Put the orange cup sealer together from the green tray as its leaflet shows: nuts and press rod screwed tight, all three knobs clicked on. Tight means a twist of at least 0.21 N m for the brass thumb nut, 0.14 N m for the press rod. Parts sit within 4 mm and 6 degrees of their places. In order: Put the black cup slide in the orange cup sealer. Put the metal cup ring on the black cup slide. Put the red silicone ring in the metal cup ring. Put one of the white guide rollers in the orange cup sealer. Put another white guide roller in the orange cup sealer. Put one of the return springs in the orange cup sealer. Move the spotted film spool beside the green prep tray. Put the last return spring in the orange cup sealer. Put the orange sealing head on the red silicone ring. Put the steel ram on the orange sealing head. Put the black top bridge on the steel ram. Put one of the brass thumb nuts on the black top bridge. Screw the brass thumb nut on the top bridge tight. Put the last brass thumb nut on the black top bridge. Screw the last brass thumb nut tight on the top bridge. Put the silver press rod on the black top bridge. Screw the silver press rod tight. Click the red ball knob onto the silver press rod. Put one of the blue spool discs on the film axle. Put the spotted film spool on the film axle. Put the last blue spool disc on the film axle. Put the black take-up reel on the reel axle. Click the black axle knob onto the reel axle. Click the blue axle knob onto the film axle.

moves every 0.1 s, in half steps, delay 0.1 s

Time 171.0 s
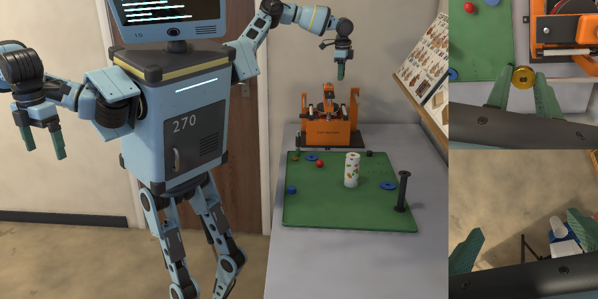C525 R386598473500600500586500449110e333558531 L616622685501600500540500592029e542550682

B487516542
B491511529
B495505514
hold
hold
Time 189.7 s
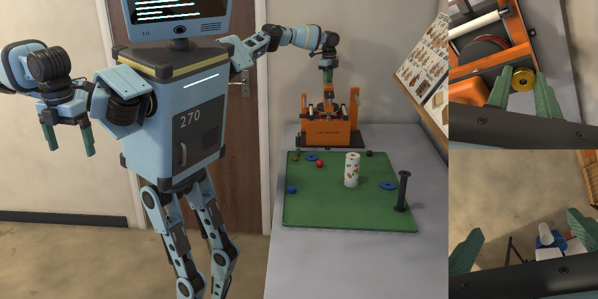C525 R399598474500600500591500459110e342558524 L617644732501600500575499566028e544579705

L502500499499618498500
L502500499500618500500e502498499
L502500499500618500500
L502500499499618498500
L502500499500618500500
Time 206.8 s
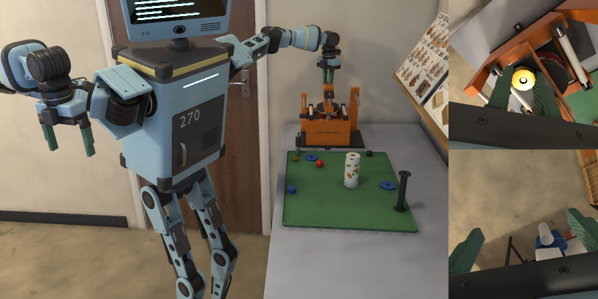C525 R399598474500600500591500459110e342558524 L616644732500600500555500417027e544581706

L503498501500500500500
L503486501
L498468501
L495444498500498500500
L492432489500496500504
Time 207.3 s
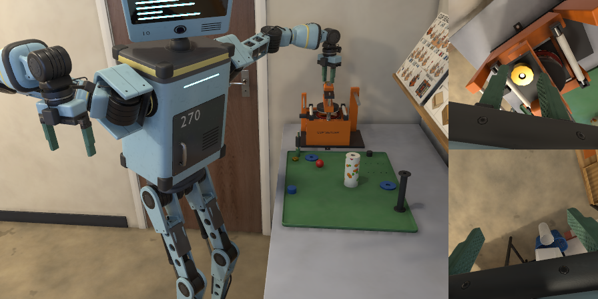C525 R399598474500600500591500459110e342558524 L617639732500600500555500417039e544581706

L482444471500492500500
L470466455500488500500
L458488436500484500500
L448504423500482500500
L444516414498480501500
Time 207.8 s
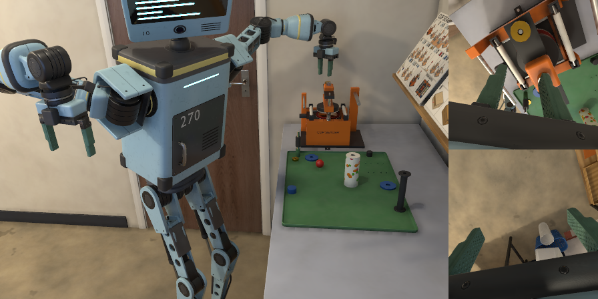C525 R399598474500600500591500459110e342558524 L609629720501600500564500423043e534571710

L441522414498480501500
L444530414498480501500
L446538418498478501500
L448544419498478501500
L449548421498478501500
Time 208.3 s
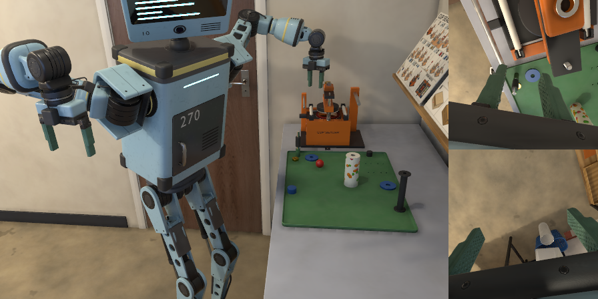C525 R399598474500600500591500459110e342558524 L594637697501600500578500437043e521563713

L449554425498478501500e499484494
L452558426498480501500e510490493
L454562429500480500500
L455566431500480500500
L456570433500478500500
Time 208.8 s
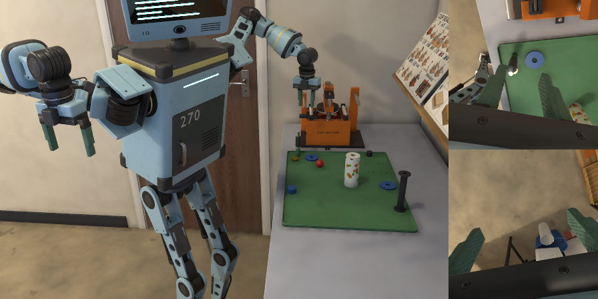C525 R399598474500600500591500459110e342558524 L580652677501600500589500454043e521560712

L458572436500478500500
L462576441500478500500
L465582446498478501500
L470588457498480501500
L478594466500480500500
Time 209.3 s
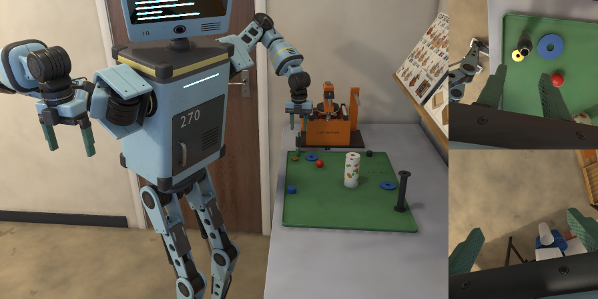C525 R399598474500600500591500459110e342558524 L570674661500600500596500473043e534568709

L486592478502484499500
L492582489500490500500
L496560497500494500500
L498540501500498500500
L500520500
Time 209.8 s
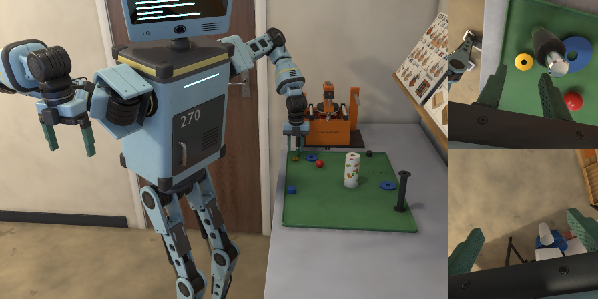C525 R399598474500600500591500459110e342558524 L567695657500600500599500483043e546584705

hold
hold
L501512502
L502524504
L502534504
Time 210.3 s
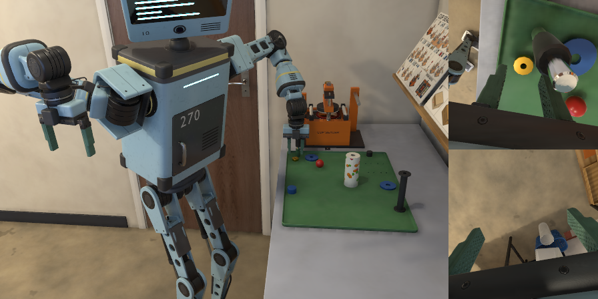C525 R399598474500600500591500459110e342558524 L567699657500600500599500483043e547586704

L501538502
L500532500
L500522500
L498512501
hold
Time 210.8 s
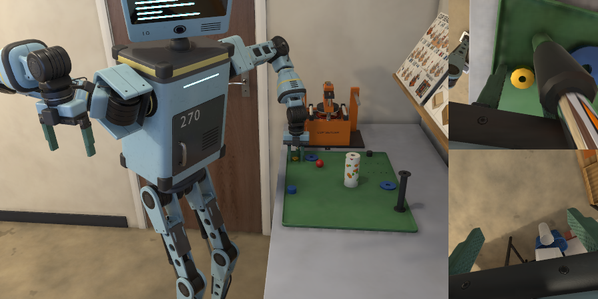C525 R399598474500600500591500459110e342558524 L567707657500600500599500483043e550592703

hold
L500500500500500500474
hold
hold
hold
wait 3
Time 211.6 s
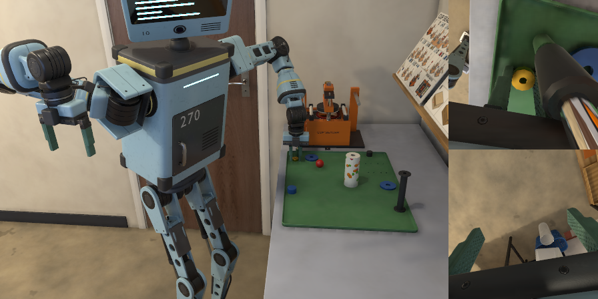C525 R399598474500600500591500459110e342558524 L567707657500600500599500483027e550592703

hold
L500482500
L502462499
L502434499
L500412500e466444520
L501402502500494500500
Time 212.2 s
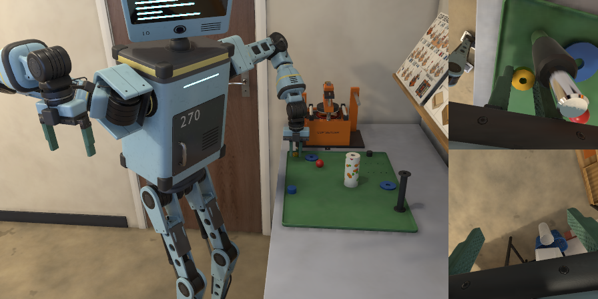C525 R399598474500600500591500459110e342558524 L567699657500600500599500483027e547586704

L504404503500488500500
L508412507501478502500
L515422512501470502500
L523430517498466501500
L526432520500464500500
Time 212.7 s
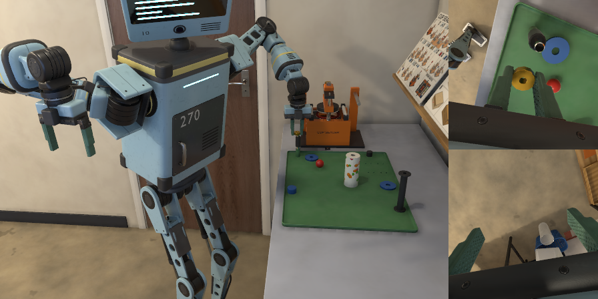C525 R399598474500600500591500459110e342558524 L569674659500600500600500499027e536571709

L531434524500462500500
L535438527500462500500e468482508
L539442531500464500500
L542444532500464500500
L544446536500464500500
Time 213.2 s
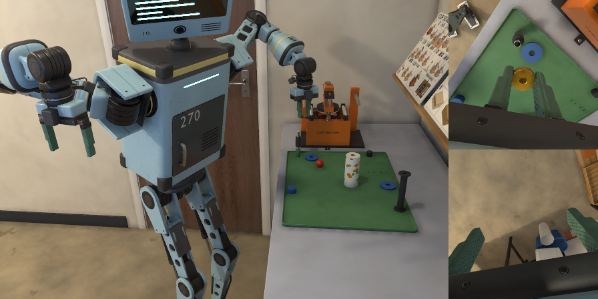C525 R399598474500600500591500459110e342558524 L578656666500600499594500533027e527564711

L545448538500464500500
L546450537502464499500
L547452538502464499500
L548456540500464500500
L549458542500464500500
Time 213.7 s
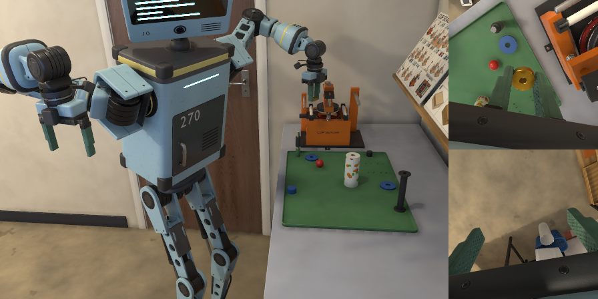C525 R399598474500600500591500459110e342558525 L590641676501600499577500563027e525562711

L551460541500464500500
L552462543502464499500
L551470541502466499500
L547484538500472500500
L539512531499480498500
